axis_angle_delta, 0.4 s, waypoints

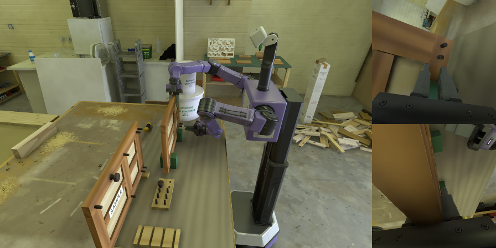R 554 13 284, 0 38 -92, -100 0 0, 28. L 483 -58 90, 91 -39 -14, -20 -10 -98, 20. Base. Camera 358 1207 866, 9 -86 -51, -99 -10 0

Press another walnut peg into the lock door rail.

right position: 0.3 0.0 -1.3; rotation: 0.84 0.49 -0.24 0.5; gripper: 1.8
left position: 0.1 3.5 2.4; rotation: -0.41 0.83 0.39 19.4; gripper: 2.3
base: 0.0 0.0 0.0
